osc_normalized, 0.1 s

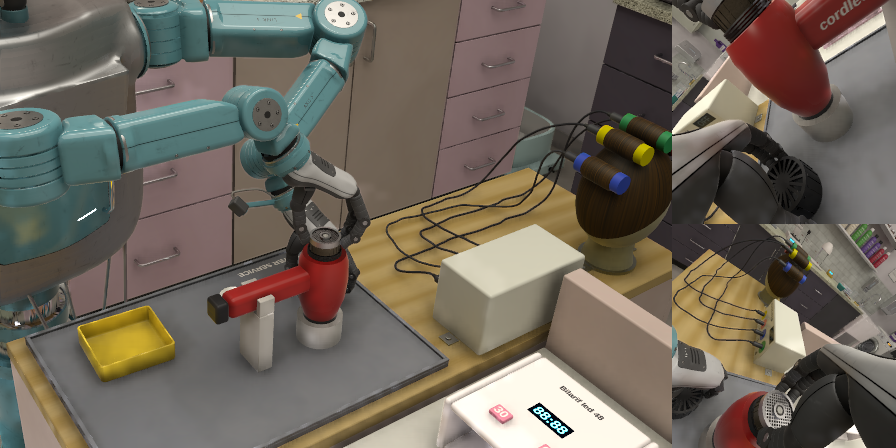R 523 197 190, 0 0 -100, 64 77 0, 39, tips 15 20 124, 21 73 125, 4 74 125. L 452 266 31, 0 0 -100, -96 -27 0, 68, tips 15 -5 124, 21 -89 125, 3 -87 125. Base. Camera 1184 -571 855, -54 65 -54, 74 67 7

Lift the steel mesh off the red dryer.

[-0.002, -0.001, 0.027, 0.000, 0.000, 0.000, 0.50, 0.000, 0.008, -0.001, -0.002, -0.010, 0.000, 0.000, -0.008, 0.000, 0.000, 0.000, 0.000, 0.000, 0.000, 0.000, -0.39, 0.000, 0.000, 0.000, 0.000, 0.000, 0.000, 0.006, 0.003, 0.000, 0.000, 0.000, 0.000]
